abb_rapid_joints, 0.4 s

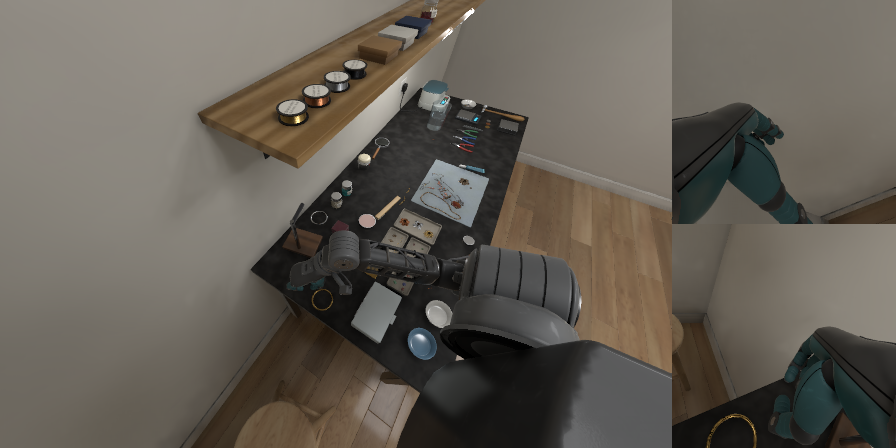R joints -20 31 -1 136 35 -72 -8, 372 -224 115, 1 0 -100, 85 53 0, 9, tips 17 30 106, 18 65 108, 6 43 75, -10 40 66. L joints 37 61 -33 114 49 -77 38, 554 319 265, 0 0 -100, -100 0 0, 96, tips 15 12 123, 21 -106 124, 4 -106 125, -13 -107 122. Torso joints 459. Base. Head -63 55. Camera 193 -64 773, 26 -51 -82, -89 -46 0
T_ROB_R: MoveAbsJ [-20.2,30.7,-1.2,135.7,34.9,-72.4,-8.4], vmax, fine, tool0;
T_ROB_R: g_MoveTo 9.2;
T_ROB_R: Set_thumb [17.5,29.7,106.3];
T_ROB_R: Set_index [17.7,64.6,107.6];
T_ROB_R: Set_middle [6.1,43.3,74.5];
T_ROB_R: Set_ring [-10.0,40.2,65.9];
T_ROB_L: MoveAbsJ [37.1,60.7,-32.7,114.4,48.6,-76.9,38.1], vmax, fine, tool0;
T_ROB_L: g_MoveTo 96.0;
T_ROB_L: Set_thumb [15.0,12.0,123.1];
T_ROB_L: Set_index [21.1,-105.6,124.2];
T_ROB_L: Set_middle [4.0,-106.2,125.3];
T_ROB_L: Set_ring [-12.6,-106.9,121.5];
Set_torso [459.2];
Set_base [0.0,0.0,0.0];
Set_head [-62.5,55.1];

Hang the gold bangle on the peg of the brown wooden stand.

T_ROB_R: MoveAbsJ [-22.4,29.7,-3.2,131.1,32.9,-66.2,-10.9], vmax, fine, tool0;
T_ROB_R: g_MoveTo 9.3;
T_ROB_R: Set_thumb [17.5,29.5,106.4];
T_ROB_R: Set_index [17.6,64.7,107.6];
T_ROB_R: Set_middle [6.0,43.3,74.6];
T_ROB_R: Set_ring [-10.0,40.2,65.2];
Set_base [0.4,0.0,0.0];
